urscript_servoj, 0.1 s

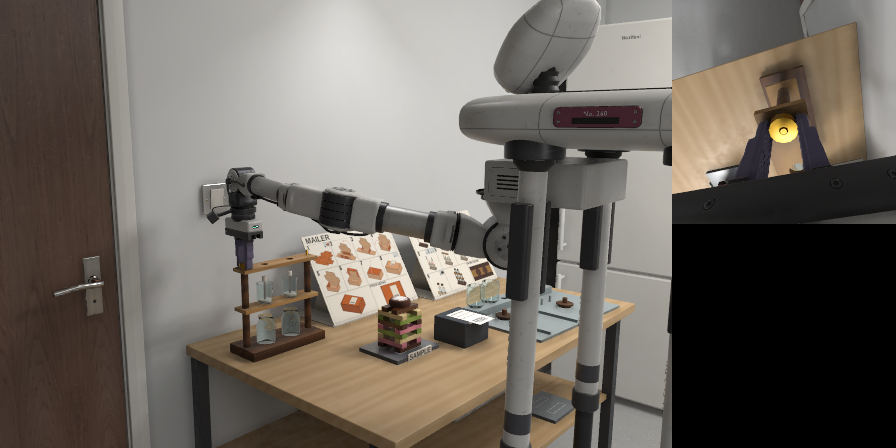R joints -37 100 92 43 82 95 88, 905 185 1039, 1 0 -100, 100 -6 1, 27. Torso joints 682. Base. Camera -401 1156 1419, 69 -70 -17, -71 -70 -1
servoj([-0.6505, 1.7366, 1.5979, 0.7450, 1.4351, 1.6662, 1.5307])
rq_move(193)
set_torso([0.682])
set_base([0.000, 0.000, 0.0000])

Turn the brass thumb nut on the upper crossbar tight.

servoj([-0.6529, 1.7360, 1.5945, 0.7498, 1.4374, 1.6691, 1.6567])
rq_move(255)
set_base([0.000, 0.000, 0.0002])
